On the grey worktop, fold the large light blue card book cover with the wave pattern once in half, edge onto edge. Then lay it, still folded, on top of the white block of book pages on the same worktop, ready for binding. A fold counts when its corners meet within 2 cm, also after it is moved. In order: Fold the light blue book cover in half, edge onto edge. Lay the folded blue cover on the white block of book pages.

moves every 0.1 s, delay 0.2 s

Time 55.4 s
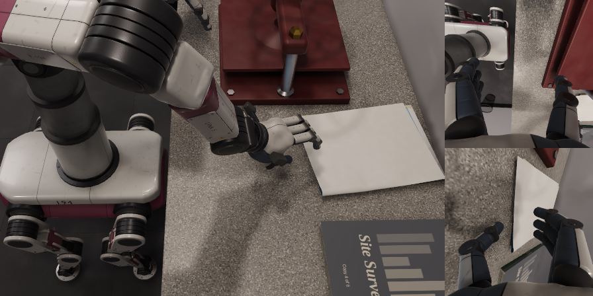C555 R539696388566568531561427529053t500463645i523534646m500534647r477534646e472585348 L475676463500600500600500501126t500576645i523426647m500426647r477426646e479625543

R461469482499500502500e466465481
R465472483500500502500e466469484
R474479488500500502500e473478489
R484487493
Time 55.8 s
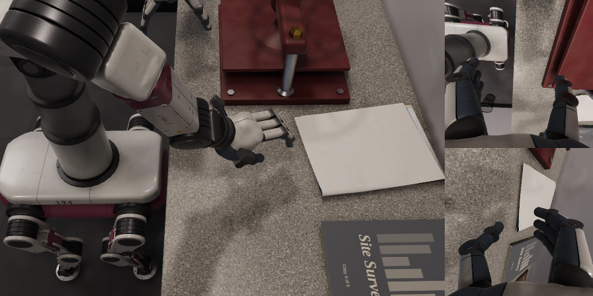C555 R523683381565570530563428530053t500463645i523534646m500534647r477534646e459571340 L475676463500600500600500501126t500576645i523426647m500426647r477426646e479625543

R494494496
R498499498
hold
hold
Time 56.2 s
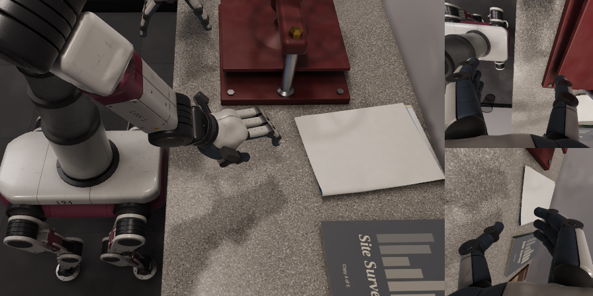C555 R518680379564571530564429530053t500464645i523534646m500534647r477534646e454567338 L475676463500600500600500501126t500576645i523426647m500426647r477426646e479625543

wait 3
R501499500
hold
R501500501
hold
R500500500
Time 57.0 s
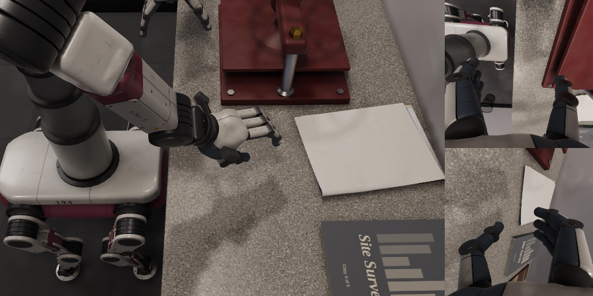C555 R519679379564571530564429530053t500464645i523534646m500534647r477534646e454567338 L475676463500600500600500501126t500576645i523426647m500426647r477426646e479625543

hold
hold
hold
hold
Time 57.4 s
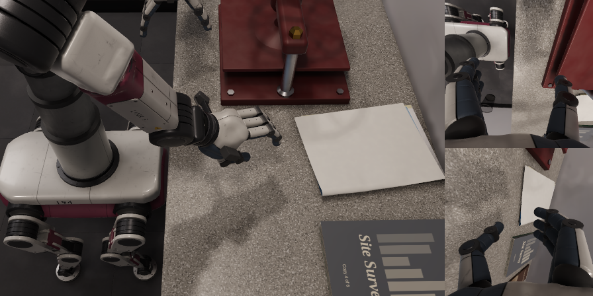C555 R519679379564571530564429530053t500464645i523534646m500534647r477534646e454567338 L475676463500600500600500501126t500576645i523426647m500426647r477426646e479625543

hold
hold
hold
hold
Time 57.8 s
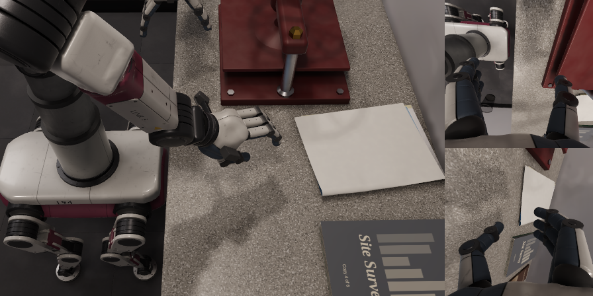C555 R519679379564571530564429530053t500464645i523534646m500534647r477534646e454567338 L475676463500600500600500501126t500576645i523426647m500426647r477426646e479625543

done
